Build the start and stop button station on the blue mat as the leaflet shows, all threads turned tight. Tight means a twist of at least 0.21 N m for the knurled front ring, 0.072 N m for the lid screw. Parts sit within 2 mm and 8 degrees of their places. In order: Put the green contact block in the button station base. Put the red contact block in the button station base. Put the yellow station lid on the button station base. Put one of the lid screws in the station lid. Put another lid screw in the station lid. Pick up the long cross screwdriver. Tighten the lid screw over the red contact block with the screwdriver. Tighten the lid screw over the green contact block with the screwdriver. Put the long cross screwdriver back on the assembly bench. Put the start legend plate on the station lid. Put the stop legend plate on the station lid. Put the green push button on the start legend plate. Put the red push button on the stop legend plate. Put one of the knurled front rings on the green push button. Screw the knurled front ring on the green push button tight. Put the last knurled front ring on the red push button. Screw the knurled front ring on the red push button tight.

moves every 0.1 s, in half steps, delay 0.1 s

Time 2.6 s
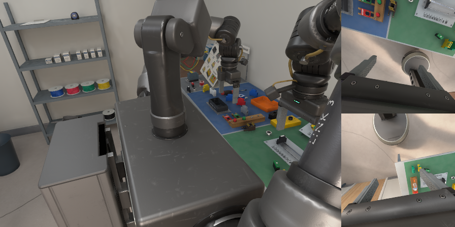C529 R574594368500600500472500596110e557499305 L554612477500600500529500404110e494528480

hold
R500496500 L500496500
R500486500e500486500 L500486500e500486500
R500470500e500470500 L500470500e500470500
R499456498e500456500 L499454498e500456500
R499446498e498452497 L499444498e499450498
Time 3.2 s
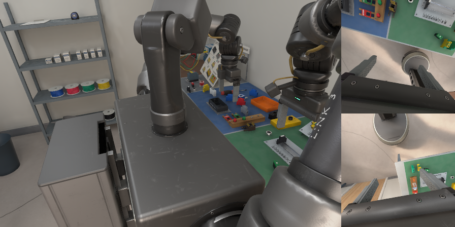C529 R574591368500600500472500596110e557497305 L555609477500600500528500404110e494525480

R499444498e496452498 L499444498e499450498
R500446500e496452498 L502448499e500450497
R500454500e500454500 L500454500e500454500
R500456500e501454502 L500454500e500454500
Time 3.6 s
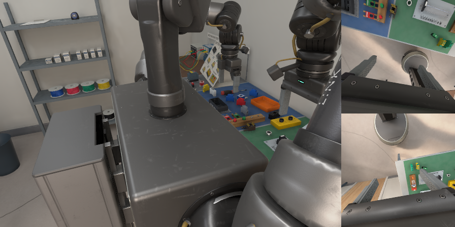C529 R574580368500600500472500596110e556487305 L554598476500600500529500404110e493515479

R500454500e500454500 L500454500e500454500
R500456500e500454500 L500456500e500454500
R500454500e500454500 L500454500e500454500
R499456498e500456500 L500456500e500456500
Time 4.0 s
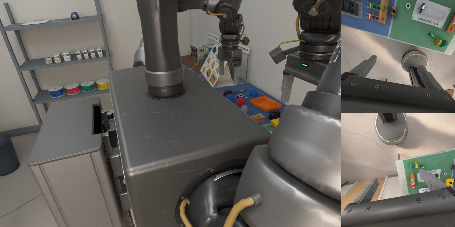C529 R574571368500600500472500596110e556478305 L554589477500600500529500404110e493506479

R500458500e502456499 L502458499e501458502
R502464499e504458502 L500464500e502460503
R502476499e505466504 L500476500e501468504
Re504482502 Le502484503
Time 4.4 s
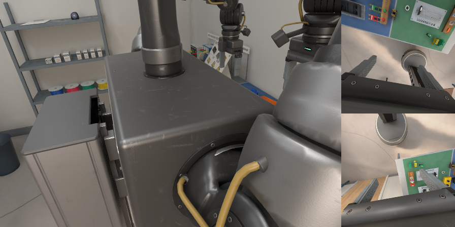C529 R574563368500600500472500596110e557469305 L554581477500600500529500404110e494498480

L499498498
hold
hold
hold
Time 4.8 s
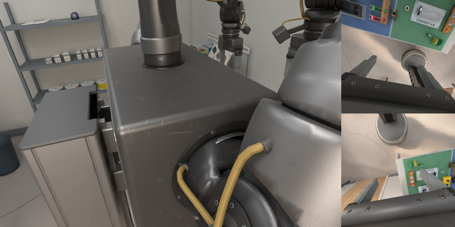C529 R574562368500600500471500596110e557467305 L554580477500600500529500404110e494496480

R499498498
L498498501
L495500506500498500500
L487500512499494498500
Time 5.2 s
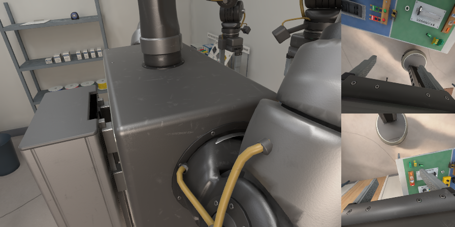C529 R574562368500600500472500596110e557467305 L554580477500600500529500404110e494495480

L480500517500492497500
L474500522500490497500e466502505
L467504527500488497500e464502505
L463506530499486496500e455506506
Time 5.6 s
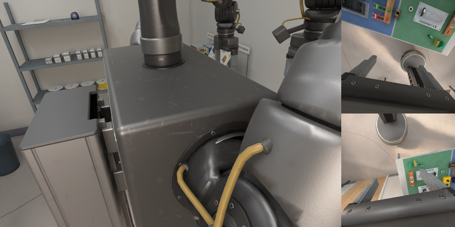C529 R574562368500600500472500596110e557467305 L550580481502600500534499406110e489497481

L458510531499486496500e448514511
L454514532496484495500e445520513
L450520530496482495500e441526514
L447526526495482496500e439532515
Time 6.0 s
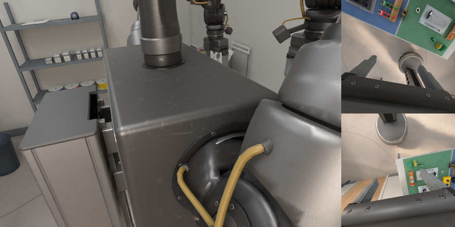C529 R574562368500600500472500596110e557467305 L542582487505600498544496410110e479499483

L447534519492482496500e436540515
L450540512491482494500e439546515
L454548504489482496500e440554517
L458556497486484495500e445560516
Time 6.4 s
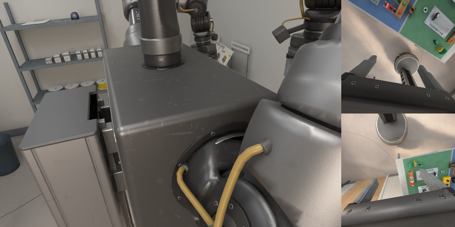C529 R574562368500600500471500596110e557467305 L532589490509599494554490417110e467507486

L465564486485488494500e452570516
L475568476484490495500e460576517
L487570465484494495500e473580517
L497572452482496496500e483584517
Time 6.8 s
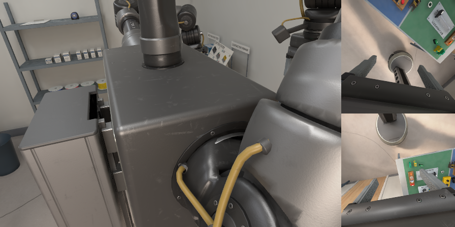C529 R574562368500600500471500596110e557467305 L525602487514598484560479423110e456520490

L507570442482500496500e497588517
L517568433482504496500e507586517
L526562428485508496500e520580517
L535558419485512496500e537578517
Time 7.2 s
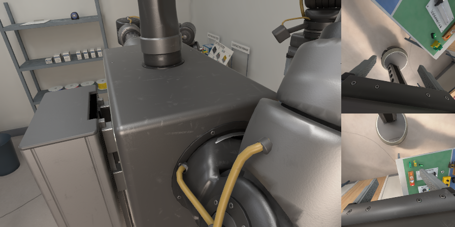C529 R574562368500600500472500596110e557467305 L527616476517595472559468426110e455537493

L541548417486516498500
L541540415488520497500e558566514
L541534415492522496500e566554511
L543526416495524496500e573538508
